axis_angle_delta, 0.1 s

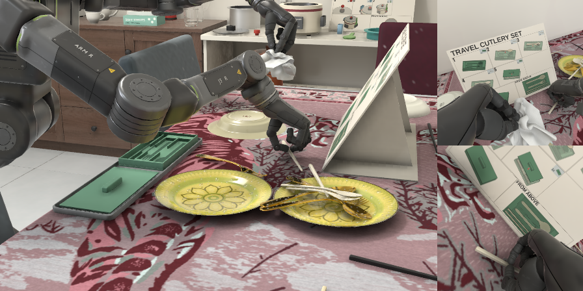R 599 -62 758, 0 0 -100, 100 4 0, 0, tips 18 36 106, 19 53 108, 6 44 65, -10 42 58, -22 42 52. L 579 154 954, -13 -41 -90, -95 31 0, 0, tips 15 -40 125, 24 -50 126, 3 -47 125, -10 -43 56, -22 -42 51. Base. Camera 479 -1302 1197, -3 95 -32, 100 3 -1

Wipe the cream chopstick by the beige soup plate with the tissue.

right position: -1.5 1.5 1.0; rotation: -0.01 0.01 1.00 6.0; thumb: 0.1 0.4 -0.2; index: 0.1 -0.4 -0.2; middle: 0.0 0.0 0.0; ring: 0.0 0.0 0.0; little: 0.1 -0.1 0.1
left position: 0.0 0.0 0.0; thumb: 0.3 -2.0 -0.8; index: -0.3 0.8 -0.3; middle: 0.2 0.7 -0.4; ring: 0.0 0.0 0.0; little: 0.1 0.0 -0.1
base: 0.0 0.0 0.0
